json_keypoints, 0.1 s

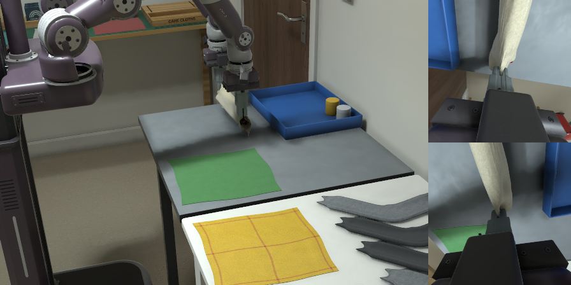R 528 -103 89, 0 0 -100, 100 0 0, 3. L 528 130 89, 0 -1 -100, -100 0 0, 4. Base. Camera 70 -1647 766, 21 88 -43, 97 -25 -5
{"right": {"points": [527.1, -103.1, 209.2, 516.2, -102.9, 89.1, 539.2, -102.9, 89.3]}, "left": {"points": [527.8, 131.0, 208.8, 516.5, 130.2, 88.7, 540.2, 130.3, 88.8]}, "base": [0.0, 0.0, 0.000]}

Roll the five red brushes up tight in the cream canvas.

{"right": {"points": [509.0, -101.9, 198.3, 499.4, -101.6, 78.3, 519.4, -101.6, 78.3]}, "left": {"points": [510.3, 133.4, 197.8, 500.7, 132.7, 77.8, 520.7, 132.8, 77.9]}, "base": [-0.1, 0.0, 0.000]}
